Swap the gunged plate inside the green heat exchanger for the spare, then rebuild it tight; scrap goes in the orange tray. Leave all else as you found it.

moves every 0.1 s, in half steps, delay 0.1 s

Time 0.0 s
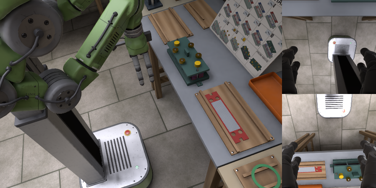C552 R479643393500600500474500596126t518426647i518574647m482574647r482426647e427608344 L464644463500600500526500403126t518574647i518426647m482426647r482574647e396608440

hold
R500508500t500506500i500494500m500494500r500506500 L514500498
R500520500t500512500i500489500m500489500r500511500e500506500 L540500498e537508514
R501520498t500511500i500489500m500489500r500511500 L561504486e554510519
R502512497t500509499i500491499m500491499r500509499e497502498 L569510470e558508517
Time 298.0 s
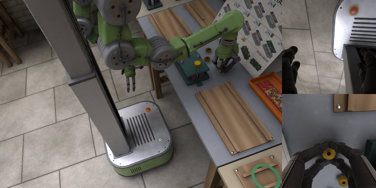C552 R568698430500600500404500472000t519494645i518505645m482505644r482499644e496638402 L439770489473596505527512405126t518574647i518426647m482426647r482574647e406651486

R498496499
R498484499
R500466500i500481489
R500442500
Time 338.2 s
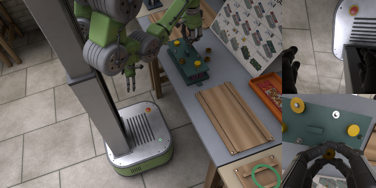C552 R535674458500600500451500587000t520499645i518505646m482502644r482496646e483629403 L439770490473596505527512405126t518574647i518426647m482426647r482574647e407651486

R498514499
R500518500
R500520500
R498518499
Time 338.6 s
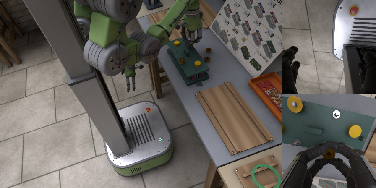C552 R535677458500600500451500587000t520499645i518505646m482502644r482496646e483630403 L439770489473596505527512405126t518574647i518426647m482426647r482574647e406651486

R498516499500506500500
R498508499500544500500
R498504499501588498500
R498500499501610498500
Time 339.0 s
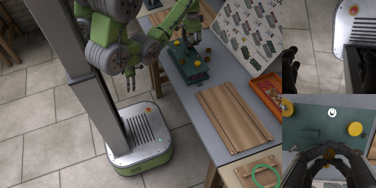C552 R535680458500600500480500598000t520499645i518505646m482502644r482496646e483634403 L439770490473596505527512405126t518574647i518426647m482426647r482574647e406651486

R498500499500614500500e502516501
R498500499500614500500
R498500499500614500500
R498500499501614498500
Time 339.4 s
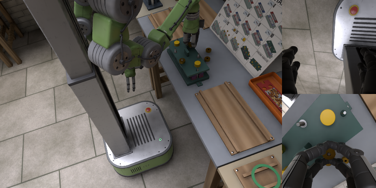C552 R535680458500600500558500581000t520499645i518505646m482502644r482496646e484637404 L439770489473596505527512405126t518574647i518426647m482426647r482574647e406651486

R498500499501614498500
R498500499500614500500
R498500499500606500500e503512502
R498500499500568500500
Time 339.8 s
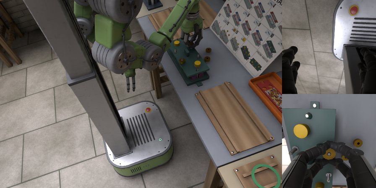C552 R535680458500600500599500514000t520499645i518505646m482502644r482497646e484641405 L439770489473596505527512405126t518574647i518426647m482426647r482574647e406651486

hold
R498500499500504500500
hold
hold
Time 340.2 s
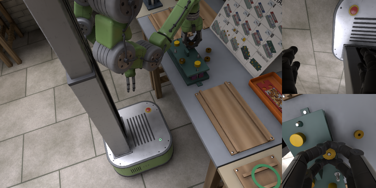C552 R535680458500600500600500502000t520499645i518505646m482502644r482497646e484642405 L439770489473596505527512405126t518574647i518426647m482426647r482574647e406651486

Rt499508496i500484492m500488494r500514492
Rt499495500i500498498m500501499r500500498
Rt499487502i500508501m500511502r500490501
Rt499486502i500510501m500513503r500488502
R498500499t499487502i500511502m500514503r500488502
Rt499496500i500507501r500494501
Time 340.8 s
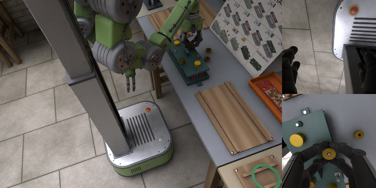C552 R534680458500600500600500502005t519489646i518510646m482510645r482490646e484642405 L439770490473596505527512405126t518574647i518426647m482426647r482574647e406651486

Ri500502500m500502500r500499500
R500498500501492498500t500502500i500499500m500499500
R500492500500452500500m500498500
R500486500500408500500
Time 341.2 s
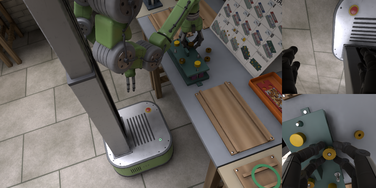C552 R534680458500600500600500505015t518485647i518516647m482516647r482485647e484642405 L439770490473596505527512405126t518574647i518426647m482426647r482574647e406651486

R501488498500386500500m500499500
R498498496500382500500
R500500497500382500500e495474494 Le500500500
R498500499500382500500
